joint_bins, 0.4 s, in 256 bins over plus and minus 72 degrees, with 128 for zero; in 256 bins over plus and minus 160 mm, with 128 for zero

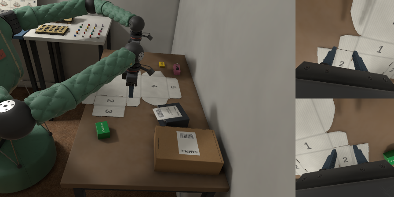R joints 94 44 -85 95 96 -94 52, 830 -219 90, -1 7 -100, -2 -100 -7, 50. L joints 99 38 -93 93 99 -89 54, 843 140 80, 0 -7 -100, -1 -100 7, 50. Torso joints 458. Base. Camera 831 -1078 704, 8 79 -60, 100 -3 9

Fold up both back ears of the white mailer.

122 128 127 128 123 133 128 117 124 129 127 130 124 131 128 115 128 128 128 128
